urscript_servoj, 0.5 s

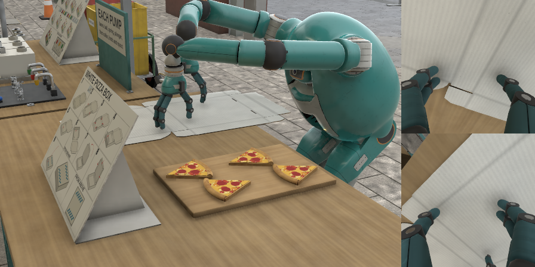R joints 133 55 -90 91 -75 83 99, 563 -95 35, 2 0 -100, -80 60 -2, 107, tips 0 -62 146, 12 62 147, -12 61 147. L joints 127 34 -81 43 -82 92 -124, 681 83 28, 0 0 -100, -94 -33 0, 107, tips 0 62 145, 12 -62 147, -12 -61 147. Torso joints 303. Base. Camera 1320 1634 647, -40 -84 -37, -90 43 0
servoj([2.3187, 0.9629, -1.5747, 1.5813, -1.3148, 1.4463, 1.7344]) # right
rq_move(40) # right
set_thumb([0.000, -0.062, 0.146]) # right
set_index([0.012, 0.062, 0.147]) # right
set_middle([-0.012, 0.061, 0.147]) # right
servoj([2.2174, 0.5939, -1.4109, 0.7507, -1.4372, 1.6123, -2.1624]) # left
rq_move(39) # left
set_thumb([0.000, 0.062, 0.145]) # left
set_index([0.012, -0.062, 0.147]) # left
set_middle([-0.012, -0.061, 0.147]) # left
set_torso([0.303])
set_base([0.000, 0.000, 0.0000])

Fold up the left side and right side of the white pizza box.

servoj([2.3288, 1.1222, -1.5424, 1.8868, -1.4232, 1.3909, 1.4437]) # right
rq_move(105) # right
set_thumb([0.000, -0.049, 0.146]) # right
set_index([0.012, 0.040, 0.147]) # right
set_middle([-0.012, 0.040, 0.147]) # right
servoj([2.1858, 0.8360, -1.3659, 1.1459, -1.3373, 1.5963, -1.7881]) # left
rq_move(106) # left
set_thumb([0.000, 0.050, 0.146]) # left
set_index([0.012, -0.039, 0.147]) # left
set_middle([-0.012, -0.039, 0.147]) # left
set_base([0.000, 0.000, -0.0001])
